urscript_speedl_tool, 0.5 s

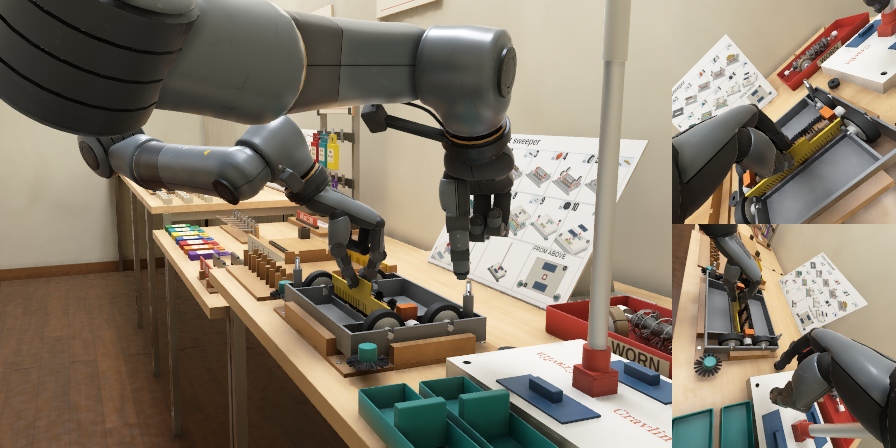R 139 156 720, 0 100 0, 35 0 94, 16, tips 17 24 123, 25 68 125, 6 44 75, -13 40 66. L 32 228 936, 7 100 1, -96 7 -27, 0, tips 17 -38 123, 24 -54 125, 6 -52 125, -13 -42 57. Base. Camera 1130, 0 16 99, 100 0 0

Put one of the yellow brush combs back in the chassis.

speedl(in_tool([0.000, 0.000, 0.000, 0.00, 0.00, 0.00]), a=5) # right
rq_move(213) # right
set_thumb([0.000, 0.000, 0.000]) # right
set_index([0.000, 0.000, 0.000]) # right
set_middle([0.000, 0.000, 0.000]) # right
set_ring([0.000, 0.000, 0.000]) # right
speedl(in_tool([0.000, 0.002, 0.021, 0.00, 0.00, 0.00]), a=5) # left
rq_move(255) # left
set_thumb([0.000, 0.000, 0.000]) # left
set_index([0.000, 0.000, 0.000]) # left
set_middle([0.000, 0.000, 0.000]) # left
set_ring([0.000, 0.000, 0.000]) # left
set_base([0.000, 0.000, 0.000])
